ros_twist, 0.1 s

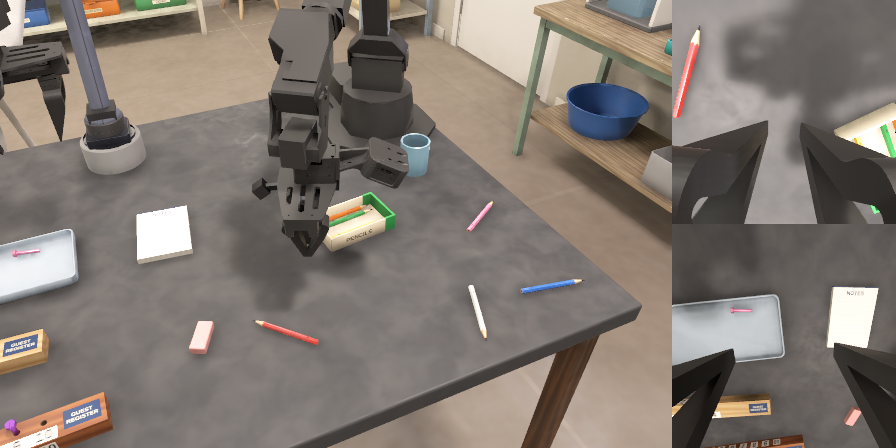R 235 -62 183, -3 3 -100, -3 100 3, 66. L 409 237 67, -3 2 -100, -93 36 3, 21. Camera 904 111 513, -74 24 -63, 32 95 -2

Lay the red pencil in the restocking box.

right_twist: {linear: {x: 0.000, y: 0.000, z: 0.000}, angular: {x: 0.00, y: 0.00, z: 0.00}}
right_gripper: {position: 0.066}
left_twist: {linear: {x: 0.194, y: -0.150, z: -0.012}, angular: {x: -0.05, y: -0.06, z: -1.04}}
left_gripper: {position: 0.021}
